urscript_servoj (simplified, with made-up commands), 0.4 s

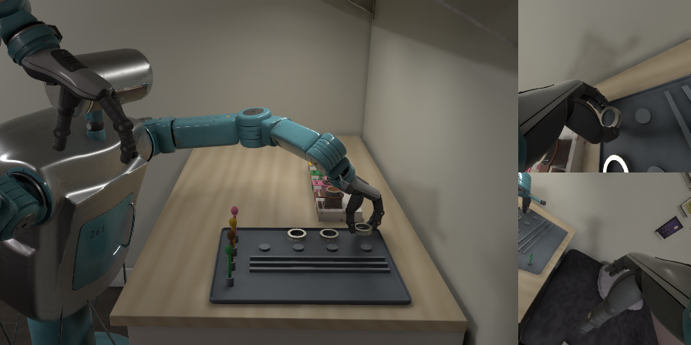R joints 170 60 -79 101 106 -115 45, 445 -314 360, 0 0 -100, 100 0 0, 96, tips 15 -12 123, 21 106 124, 4 106 125. L joints 121 20 -96 62 61 -89 88, 764 215 36, 0 0 -100, -70 -72 0, 39, tips 15 -20 124, 24 -74 125, 6 -74 125. Torso joints 57. Base. Camera 880 -840 566, -32 88 -36, 94 34 0
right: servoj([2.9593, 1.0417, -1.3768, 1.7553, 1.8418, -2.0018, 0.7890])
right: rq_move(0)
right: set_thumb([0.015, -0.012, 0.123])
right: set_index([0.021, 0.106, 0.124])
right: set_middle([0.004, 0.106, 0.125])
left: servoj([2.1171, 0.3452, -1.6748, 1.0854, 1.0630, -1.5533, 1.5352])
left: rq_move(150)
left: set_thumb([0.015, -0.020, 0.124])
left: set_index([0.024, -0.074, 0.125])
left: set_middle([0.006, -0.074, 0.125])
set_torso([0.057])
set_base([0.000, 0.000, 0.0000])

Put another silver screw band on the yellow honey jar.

right: servoj([2.9602, 1.0406, -1.3765, 1.7544, 1.8420, -2.0025, 0.7892])
left: servoj([2.2185, 0.4061, -1.6385, 1.1012, 1.1038, -1.7394, 1.6039])
left: rq_move(189)
left: set_thumb([0.016, -0.039, 0.120])
left: set_index([0.023, -0.064, 0.123])
left: set_middle([0.006, -0.064, 0.122])
